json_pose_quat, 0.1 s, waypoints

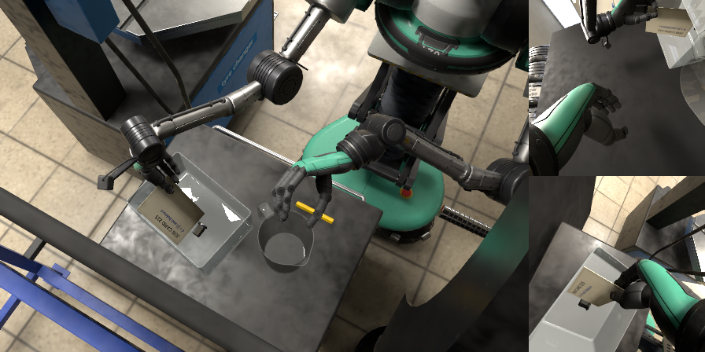R 618 -384 879, 8 49 -87, -19 -84 -50, 0, tips 15 43 124, 19 52 125, 5 54 125, -11 45 119, -27 51 109. L 592 -80 1047, 93 18 -33, -25 94 -21, 36, tips 15 -21 124, 21 -72 125, 4 -72 125, -12 -73 122, -28 -75 109. Camera 830 8 1826, -33 -21 -92, -48 88 -3
{"right": {"position": [0.618, -0.384, 0.879], "rotation": [0.259, -0.960, 0.103, -0.014], "gripper": 0.000, "thumb": [0.015, 0.043, 0.124], "index": [0.019, 0.052, 0.125], "middle": [0.005, 0.054, 0.125], "ring": [-0.011, 0.045, 0.119], "little": [-0.027, 0.051, 0.109]}, "left": {"position": [0.592, -0.080, 1.047], "rotation": [0.578, -0.168, 0.799, -0.012], "gripper": 0.036, "thumb": [0.015, -0.021, 0.124], "index": [0.021, -0.072, 0.125], "middle": [0.004, -0.072, 0.125], "ring": [-0.012, -0.073, 0.122], "little": [-0.028, -0.075, 0.109]}}

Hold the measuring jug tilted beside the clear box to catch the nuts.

{"right": {"position": [0.618, -0.384, 0.878], "thumb": [0.019, 0.069, 0.112], "index": [0.020, 0.034, 0.116], "middle": [0.005, 0.045, 0.120], "ring": [-0.012, 0.045, 0.120]}, "left": {"position": [0.572, -0.087, 0.986], "rotation": [0.407, -0.313, 0.858, 0.011], "little": [-0.027, -0.076, 0.109]}}
